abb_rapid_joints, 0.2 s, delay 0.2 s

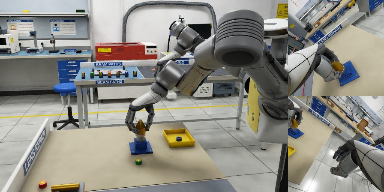R joints 98 61 -58 116 -97 87 -116, 510 -81 1012, 0 0 -100, 97 25 0, 30, tips 15 28 134, 25 74 135, 7 74 135, -11 75 131. L joints 125 74 -124 138 64 -67 113, 569 249 907, 0 1 -100, -93 -36 0, 30, tips 15 -28 134, 25 -74 136, 7 -74 136, -11 -67 131. Torso joints 524. Camera 395 1100 1282, 18 -94 -28, -98 -19 0
T_ROB_R: MoveAbsJ [97.9,61.2,-57.9,115.9,-96.8,87.2,-116.3], vmax, fine, tool0;
T_ROB_R: g_MoveTo 29.7;
T_ROB_R: Set_thumb [14.8,27.9,134.2];
T_ROB_R: Set_index [25.3,73.8,135.1];
T_ROB_R: Set_middle [6.8,73.8,135.0];
T_ROB_R: Set_ring [-11.2,74.6,131.4];
T_ROB_L: MoveAbsJ [124.7,74.2,-124.2,138.1,63.7,-66.9,112.9], vmax, fine, tool0;
T_ROB_L: g_MoveTo 30.0;
T_ROB_L: Set_thumb [14.8,-27.6,134.0];
T_ROB_L: Set_index [25.2,-74.0,135.6];
T_ROB_L: Set_middle [6.6,-73.6,135.7];
T_ROB_L: Set_ring [-11.1,-66.9,131.0];
Set_torso [524.2];

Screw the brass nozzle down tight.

T_ROB_R: MoveAbsJ [97.9,61.2,-58.0,115.9,-96.8,87.2,-116.2], vmax, fine, tool0;
T_ROB_R: g_MoveTo 29.8;
T_ROB_R: Set_thumb [15.2,27.9,134.2];
T_ROB_R: Set_ring [-11.1,74.6,131.4];
T_ROB_L: MoveAbsJ [123.3,80.9,-125.2,137.7,59.4,-53.1,91.6], vmax, fine, tool0;
T_ROB_L: g_MoveTo 15.1;
T_ROB_L: Set_thumb [16.3,-53.3,125.9];
T_ROB_L: Set_index [23.2,-57.6,130.5];
T_ROB_L: Set_middle [6.6,-64.2,132.6];
T_ROB_L: Set_ring [-11.2,-66.8,131.1];
